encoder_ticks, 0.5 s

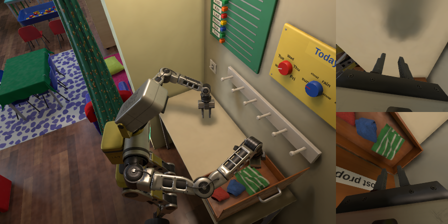R joints 81 15 -65 54 -119 88 49, 640 -127 248, 27 3 -96, 25 96 10, 28. L joints 80 63 -100 83 109 -67 99, 455 328 113, -3 -34 -94, 100 -8 0, 36. Torso joints 399. Base. Camera 288 -614 1284, -7 66 -75, 99 -4 -12
2966,2214,1311,2659,698,3055,2608,28,2964,2765,908,2996,3286,1291,3172,36,399,0,0,2048

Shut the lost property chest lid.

3063,2342,1348,2750,793,3139,2297,28,2964,2765,908,2996,3285,1291,3173,36,399,0,0,2048
